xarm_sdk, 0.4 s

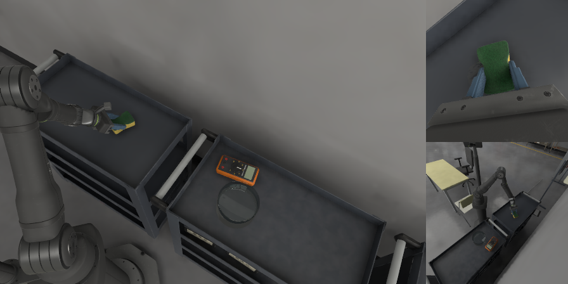R 212 528 25, 64 25 -73, 36 -93 0, 49. Camera 349 -270 1102, 18 49 -85, 97 -25 6
arm.set_servo_cartesian([212.3, 528.2, 24.8, -179.8, -43.1, 21.0])
arm.set_gripper_position(379)

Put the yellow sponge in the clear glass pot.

arm.set_servo_cartesian([226.2, 581.4, 23.8, -180.0, -43.1, 21.0])
arm.set_gripper_position(367)
